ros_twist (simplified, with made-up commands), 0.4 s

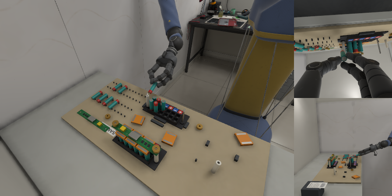R 622 -565 105, 94 -3 -34, 10 98 19, 2, tips 0 -15 176, 15 17 180, -15 4 176. Base. Camera 1146 -312 529, -64 -37 -67, -46 88 -5

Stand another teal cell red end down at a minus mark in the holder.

twist: {linear: {x: 0.050, y: 0.032, z: 0.084}, angular: {x: -0.12, y: 0.50, z: 0.08}}
gripper: {position: 0.000}
thumb: {thumb_x: 0.000, thumb_y: 0.000, thumb_z: 0.000}
index: {index_x: 0.000, index_y: 0.000, index_z: 0.000}
middle: {middle_x: 0.000, middle_y: 0.000, middle_z: 0.000}
cmd_vel: {linear: {x: 0.000, y: 0.000}, angular: {z: 0.000}}
